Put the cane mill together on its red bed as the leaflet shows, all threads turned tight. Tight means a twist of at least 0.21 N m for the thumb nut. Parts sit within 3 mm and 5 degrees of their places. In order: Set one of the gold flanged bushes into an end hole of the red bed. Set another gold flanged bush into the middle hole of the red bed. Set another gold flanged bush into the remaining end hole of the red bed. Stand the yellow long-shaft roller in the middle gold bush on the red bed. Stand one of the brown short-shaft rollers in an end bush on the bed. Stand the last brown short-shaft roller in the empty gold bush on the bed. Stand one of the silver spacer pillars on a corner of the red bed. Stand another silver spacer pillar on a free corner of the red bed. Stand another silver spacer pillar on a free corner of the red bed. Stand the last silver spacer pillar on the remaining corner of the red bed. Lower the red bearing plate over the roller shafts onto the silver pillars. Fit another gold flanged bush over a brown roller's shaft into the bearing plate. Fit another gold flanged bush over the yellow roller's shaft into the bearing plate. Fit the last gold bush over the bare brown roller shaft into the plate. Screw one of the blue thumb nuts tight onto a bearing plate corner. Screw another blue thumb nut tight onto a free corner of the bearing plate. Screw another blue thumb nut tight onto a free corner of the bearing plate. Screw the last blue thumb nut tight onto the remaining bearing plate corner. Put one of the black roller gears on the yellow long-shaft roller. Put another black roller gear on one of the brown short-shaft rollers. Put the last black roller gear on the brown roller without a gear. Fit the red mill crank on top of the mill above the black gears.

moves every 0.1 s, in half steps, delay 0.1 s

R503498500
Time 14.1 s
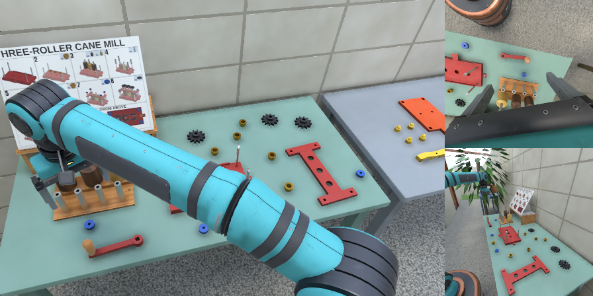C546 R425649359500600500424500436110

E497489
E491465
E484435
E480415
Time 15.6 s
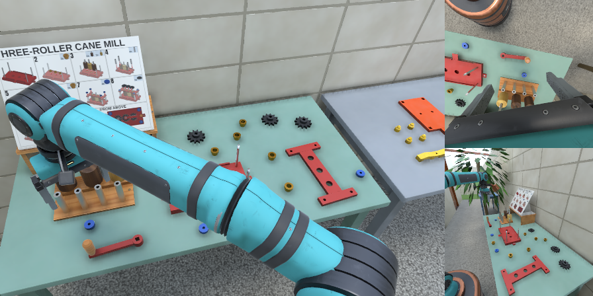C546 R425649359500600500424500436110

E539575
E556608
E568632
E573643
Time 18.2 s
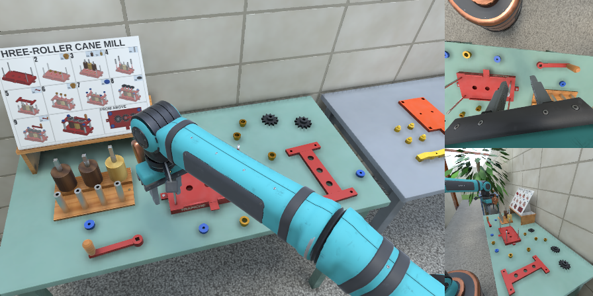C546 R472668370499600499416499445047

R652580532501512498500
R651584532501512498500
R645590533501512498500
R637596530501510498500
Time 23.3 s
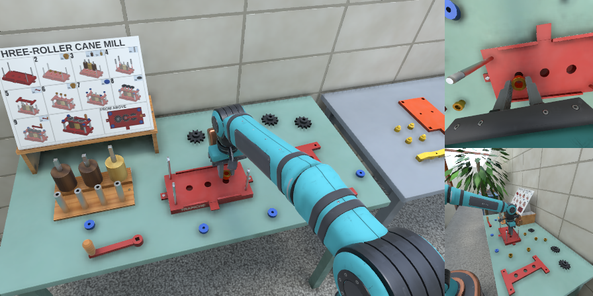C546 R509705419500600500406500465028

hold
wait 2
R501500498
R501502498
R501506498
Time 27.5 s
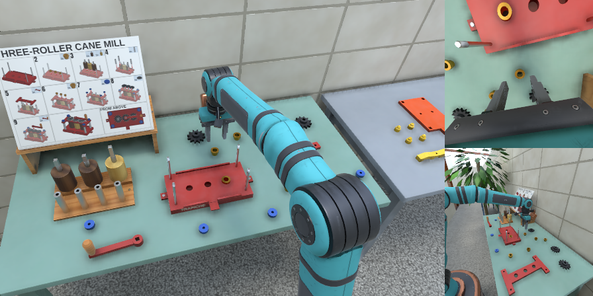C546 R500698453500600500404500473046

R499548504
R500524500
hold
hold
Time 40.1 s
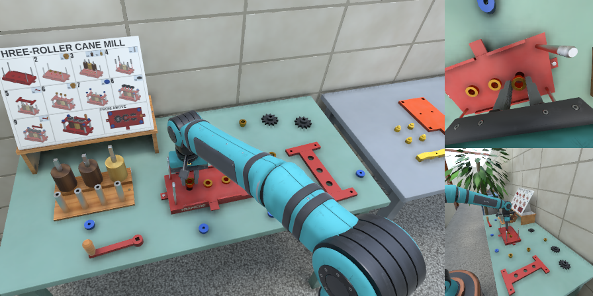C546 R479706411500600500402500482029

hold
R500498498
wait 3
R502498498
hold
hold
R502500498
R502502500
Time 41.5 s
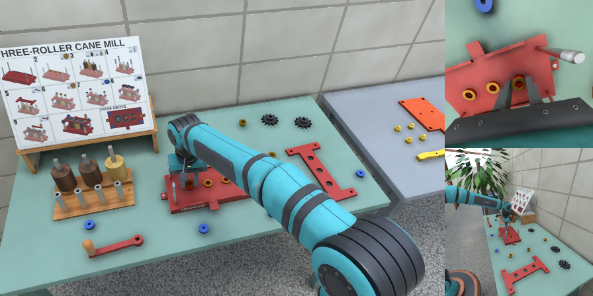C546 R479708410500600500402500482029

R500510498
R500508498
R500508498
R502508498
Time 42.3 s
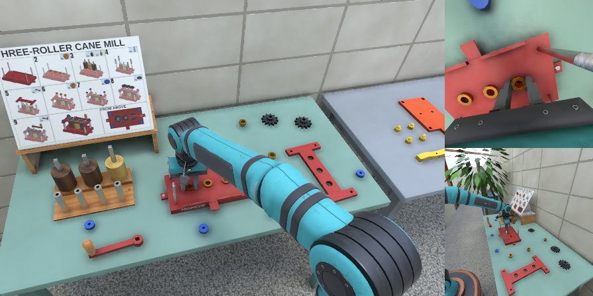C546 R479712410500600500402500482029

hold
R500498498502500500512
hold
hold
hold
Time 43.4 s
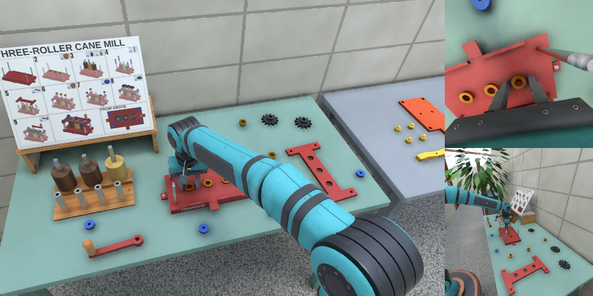C546 R479709410500600501402500482041

R454384508
R433386510500496500500
R409396515500496500500
R388404518500494500500
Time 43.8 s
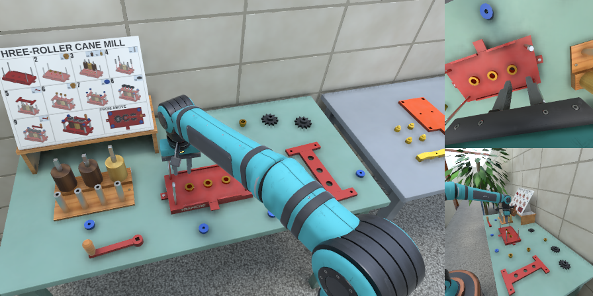C546 R472691411500600501402500480030

R368416524500494500500
R355426526498492500500
R346438527
R344448527500494500500
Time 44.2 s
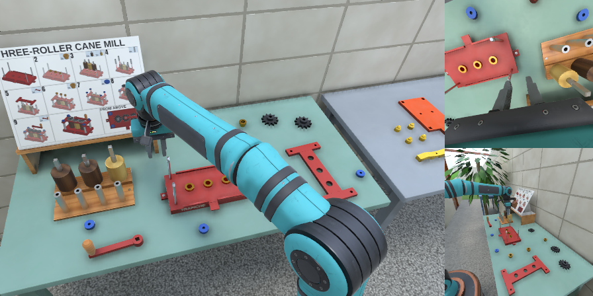C546 R453677415500600501403500477030

R352464525500496502500
R367480522500496502500
R398506517
R431524511
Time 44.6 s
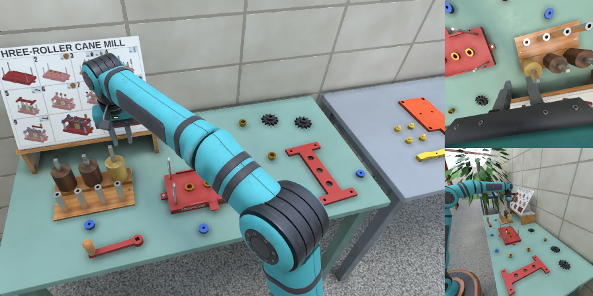C546 R428670420500600500403500474030

R465526507
R485514502
hold
hold
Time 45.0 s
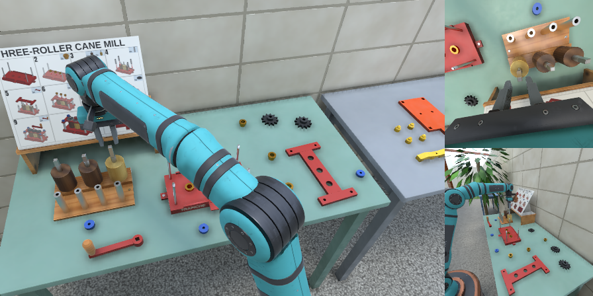C546 R419673421500600500404500474030

hold
hold
R502512499
R502528499500498500500
R502542499
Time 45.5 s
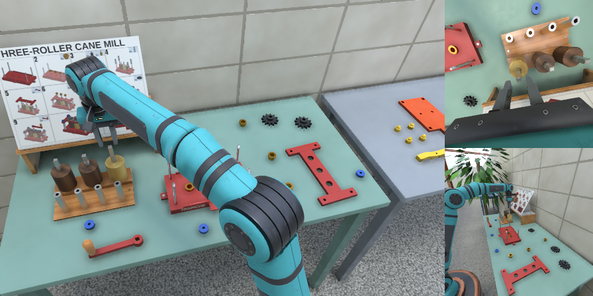C546 R419674421500600500404500474030

R502544499
R502536499
R502526499
hold
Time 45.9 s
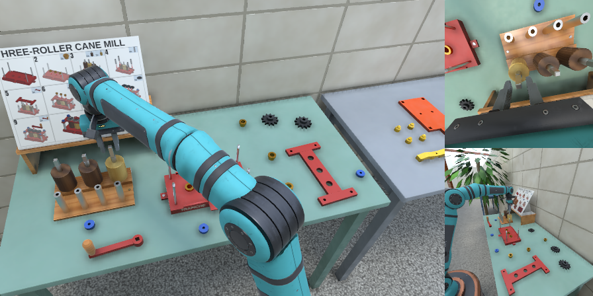C546 R419681421500600500404500473030

hold
hold
R502498499500500500470
hold
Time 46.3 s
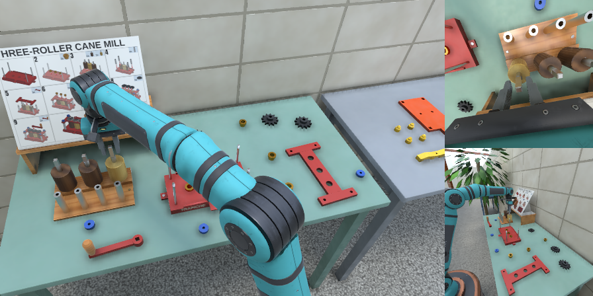C546 R419683421500600500404500473030

hold
hold
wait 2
R501474498
R502448499
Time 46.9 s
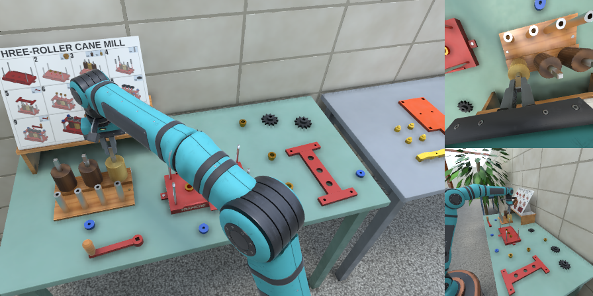C546 R419683421500600500404500473011

R504418499
R511398499
R524390496
R541390495
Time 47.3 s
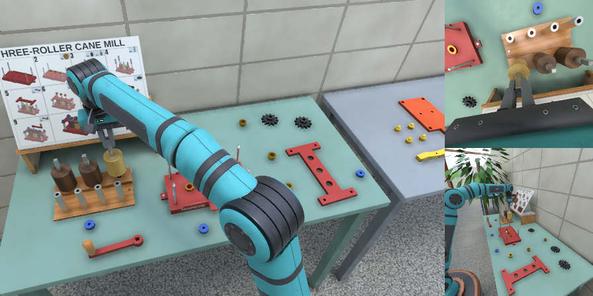C546 R420673421500600500404500473011

R562396495
R581406494
R600420491
R615432489
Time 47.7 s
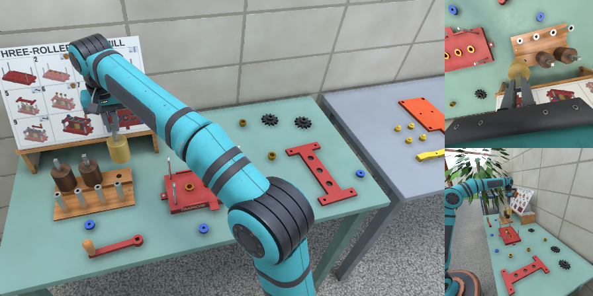C546 R428657420500600500404500473011

R633446485
R646458485
R654470483
R658482484
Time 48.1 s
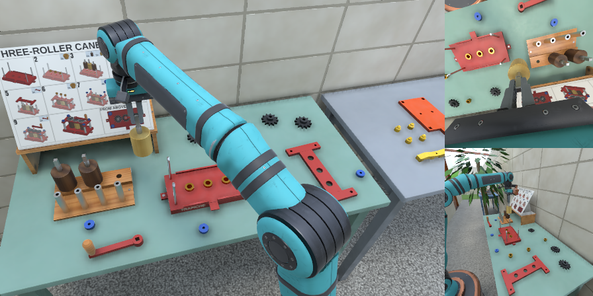C546 R448648419500600500404500473011

R652496485
R641510486
R622526487
R605540488
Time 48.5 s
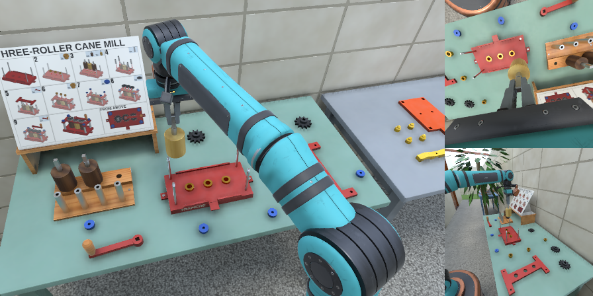C546 R473647416500600500404500473011

R588558491
R575574492
R558590493
R541598493
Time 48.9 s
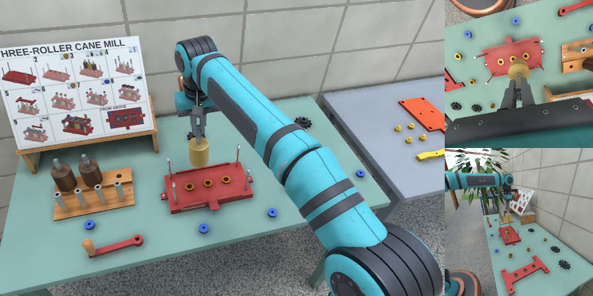C546 R488656415500600500404500473011

R526588495
R514570496
R507540498
R503516497
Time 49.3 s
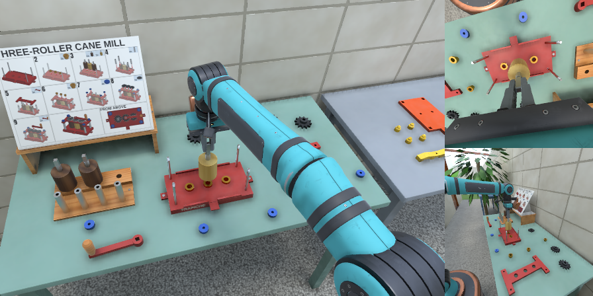C546 R494672414500600500404500473011

hold
hold
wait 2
R499498498502502501500
R499502498
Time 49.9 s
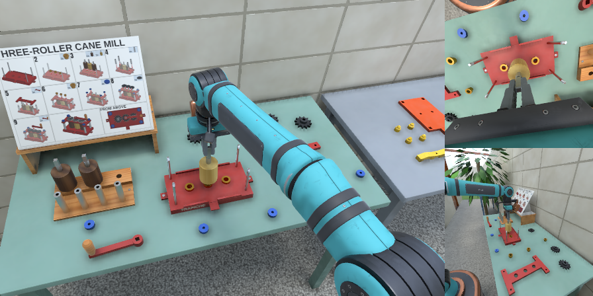C546 R494674414500600500404500473011

R499506498
R501508498500500500500
R501508498
R501508498
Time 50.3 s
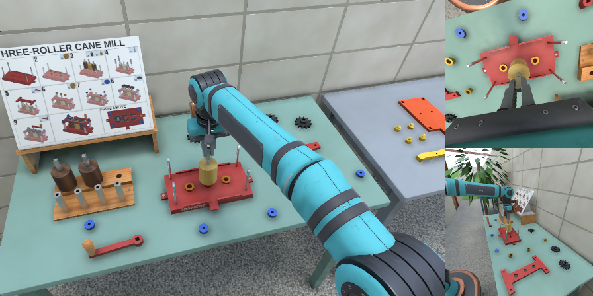C546 R494676414500600500404500474011

R501508498
R501510498
R501510496
R501508496
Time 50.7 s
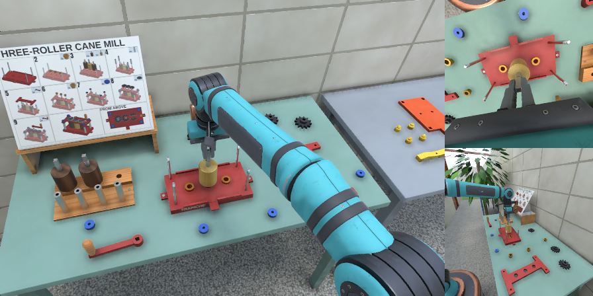C546 R494678414500600500404500474011

R501506498
R501506498
R501504498
hold
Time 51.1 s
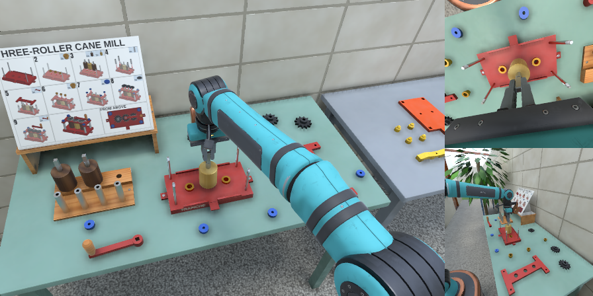C546 R494680414500600500404500474011

hold
hold
R501498498500500500511
hold
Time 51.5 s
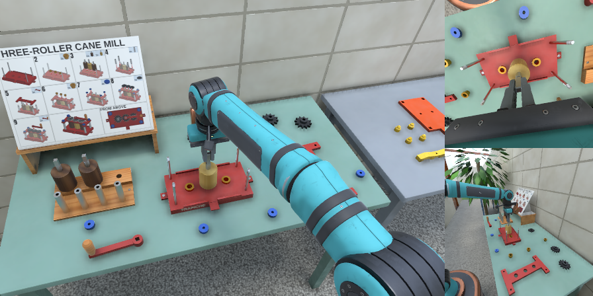C546 R494681414500600500404500474011

hold
hold
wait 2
R501474498
R501450498
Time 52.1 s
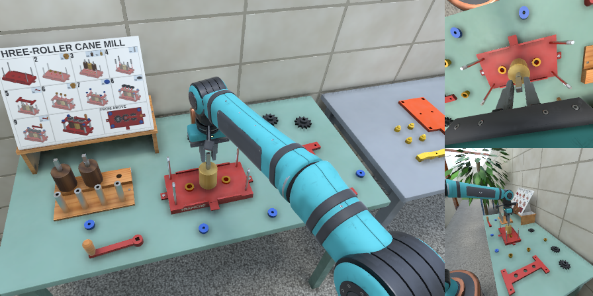C546 R494681414500600500404500474022

R494430498
R484424498
R452436499
R419452501500500500508
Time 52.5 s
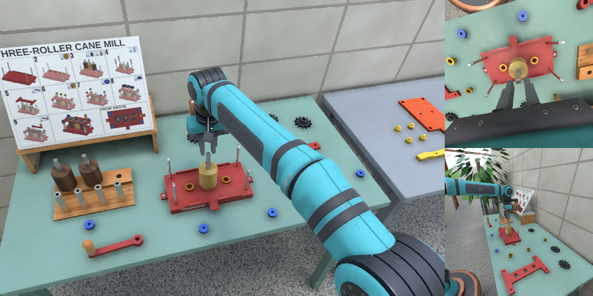C546 R493672414500600500404500474022

R382472501
R357486500
R340498500
R334506500
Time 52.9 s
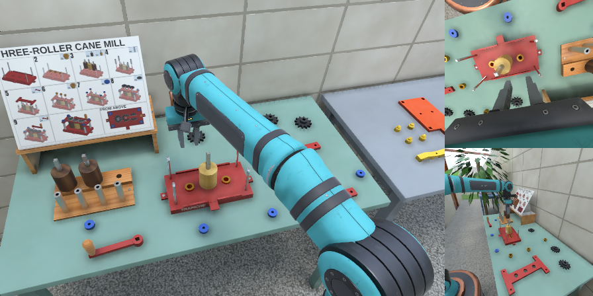C546 R477666415500600500404500474030

R334512500
R334514500
R334516500
R334518500
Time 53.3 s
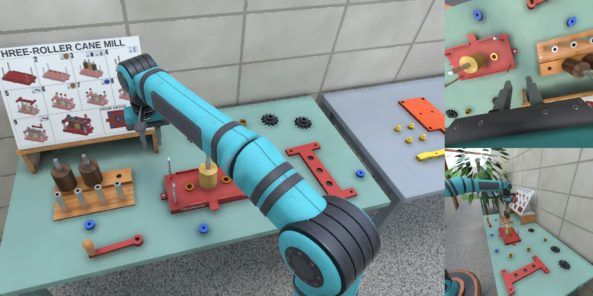C546 R450667415501600500404501474030

R335520503
R338522501
R348526502
R361530499
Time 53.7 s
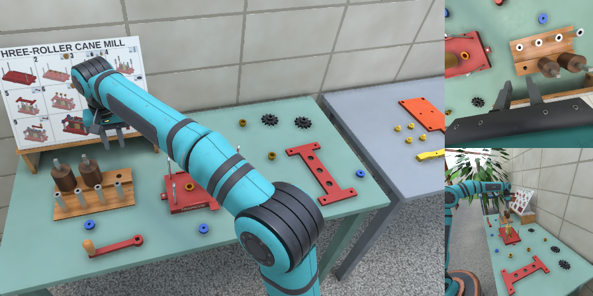C546 R423671416501600500404501474030

R392534501
R421534499
R457524499
hold
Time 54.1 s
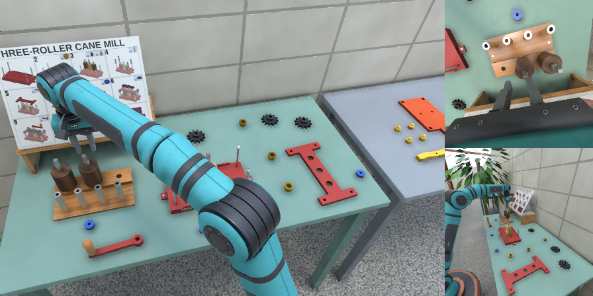C546 R403676416501600500404501474030

hold
R502498501
hold
hold
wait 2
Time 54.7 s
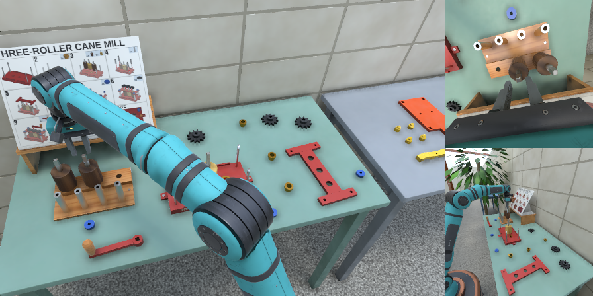C546 R400678416500600500404500474030

R504496501
R506496502
hold
R504498501
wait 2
R502508499
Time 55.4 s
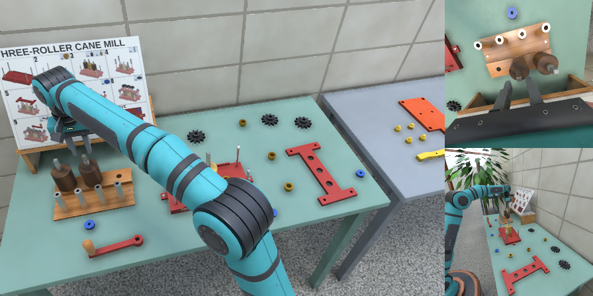C546 R400678416500600500404500474030

R502520499500502500500
R502532499
R502534501
R502528501
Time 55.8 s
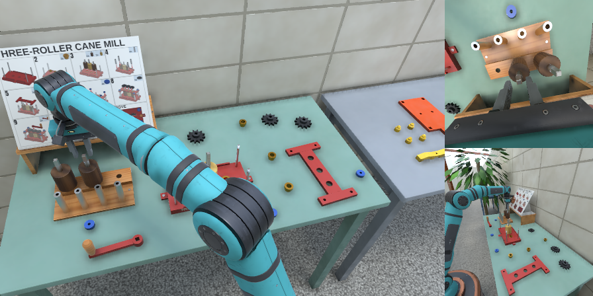C546 R400682416500600500403500474030

R502520499
R502510499
hold
hold
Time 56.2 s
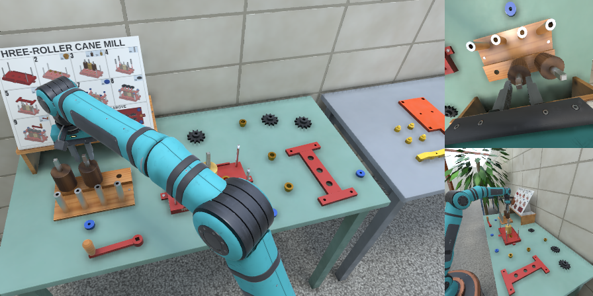C546 R400686416500600500403500474030

R502498501500500500470
hold
hold
hold
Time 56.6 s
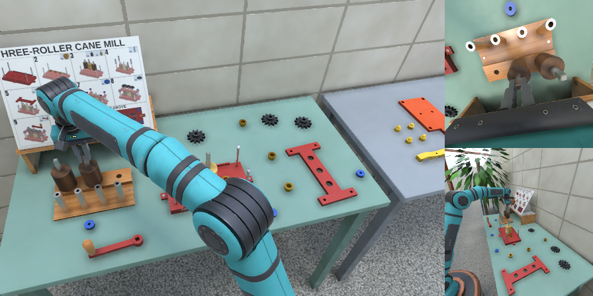C546 R400686416500600500403500474011

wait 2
R502470499
R506444500
R517410498
R534390497499496502500
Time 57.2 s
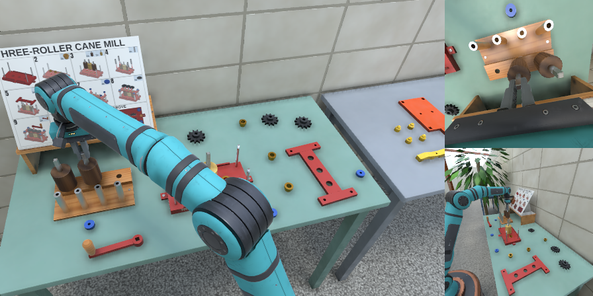C546 R400682416501600500403501474011

R559390495500494500500
R585398494500490500500
R612412492502488501500
R636426490502486501500
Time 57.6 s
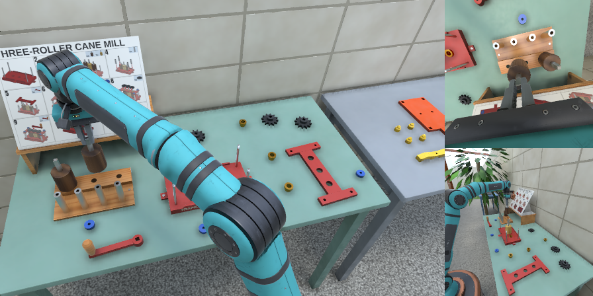C546 R410665415501600500404500471011

R657438489500484500500
R669448487500482500500
R675460487500482500500
R677468486500482500500
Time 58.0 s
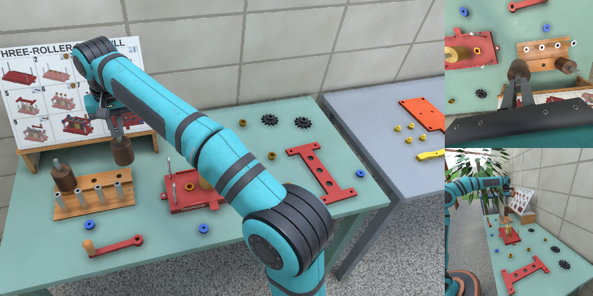C546 R434656414500600500407500462011

R677480486500484500500
R670490487500484500500
R655508488500486500500
R632524488500490500500
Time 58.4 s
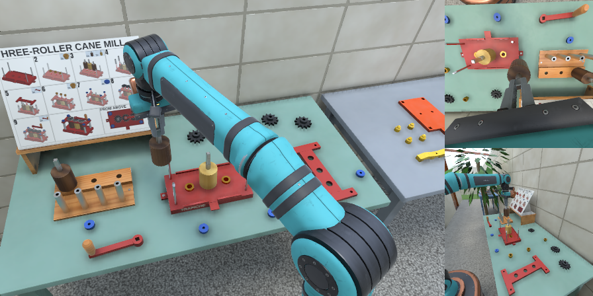C546 R463653412500600500411500454011

R595546492500492500500
R563564494
R531580497
R514586496
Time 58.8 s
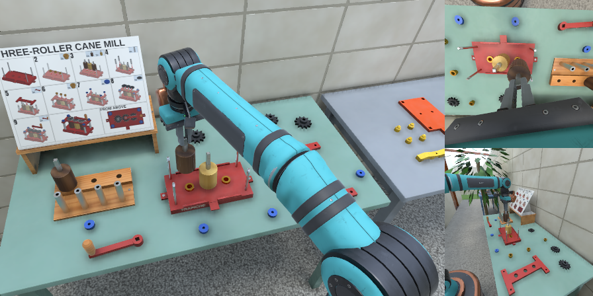C546 R478661411499600500413500450011

R504580498
R502568497
R502542497
hold
